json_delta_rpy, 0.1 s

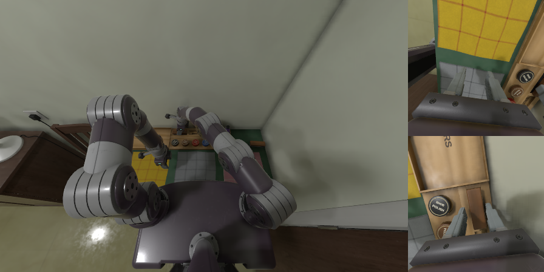R 551 172 59, 10 26 -96, 99 0 11, 44. L 296 212 113, -1 -1 -100, 100 1 -1, 45. Base. Head 0 58. Camera 12 2 849, 53 0 -85, 0 -100 0

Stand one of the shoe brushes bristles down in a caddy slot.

{"right": {"position": {"x": -5.8, "y": -6.9, "z": 8.2}}}
